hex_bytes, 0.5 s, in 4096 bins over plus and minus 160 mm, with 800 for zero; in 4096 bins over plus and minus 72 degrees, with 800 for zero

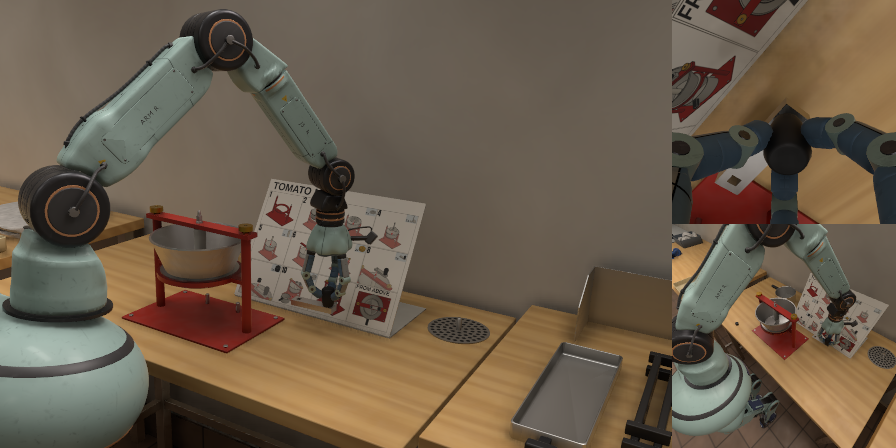R -2 521 1320, 0 100 1, -32 1 -95, 22, tips 0 -17 146, 18 11 146, -17 10 146. Base. Camera 616, 1 27 96, 100 -3 0

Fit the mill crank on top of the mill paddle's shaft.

7AE8166B9800800800DD08008008007F97FA7F38077FA7F3800800800
